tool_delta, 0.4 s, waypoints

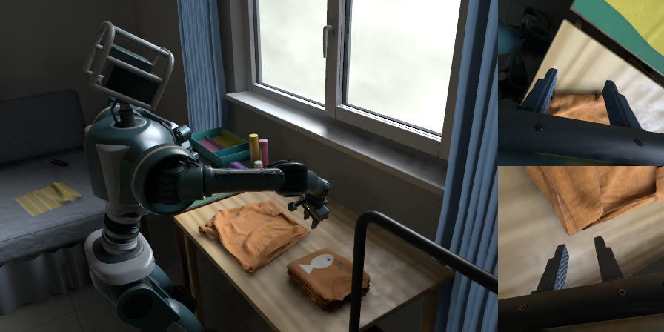R 176 869 1363, -5 90 44, -51 -40 76, 35. L -282 794 1549, 1 100 -1, 63 0 78, 60. Base. Camera 1674, -2 42 91, 100 5 0

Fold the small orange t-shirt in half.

R500500499500500501509 L500501500500500500484 B500500500
